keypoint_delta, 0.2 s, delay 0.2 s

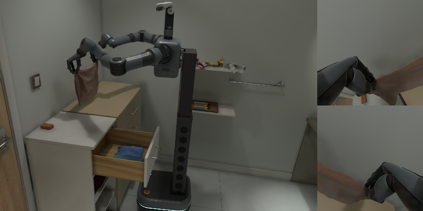R -493 463 2002, 0 100 0, -96 0 28, 2, tips 15 33 124, 24 51 125, 6 52 125, -13 48 121. L -553 463 1672, 0 100 1, 100 0 -6, 1, tips 16 -34 124, 24 -52 125, 6 -51 125, -13 -48 121. Base. Camera 1735, 2 38 92, 100 -5 0

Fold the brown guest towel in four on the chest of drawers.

R501508500495500502504500499t504522492i499488495m500494497r501499500 L501508500495499501504499500t503476491i499515494m500506497r500500500 B500500500
